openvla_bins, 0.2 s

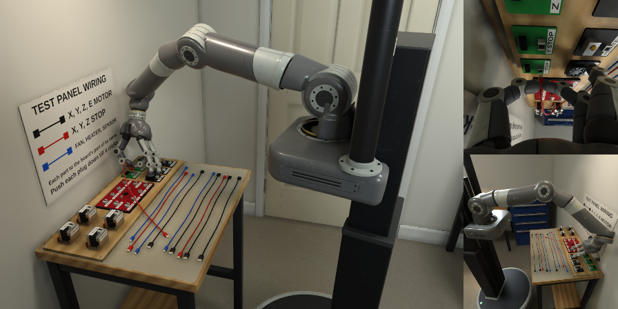R -366 44 1342, -11 99 -1, 96 11 -26, 2, tips 0 -13 157, 30 95 177, 0 12 162, -30 94 176. Base. Camera 694, -1 -89 -45

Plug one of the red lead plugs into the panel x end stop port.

128 132 129 128 128 128 0 128 129 127 128 128 128 128 124 126 128 128 128 128 128 128
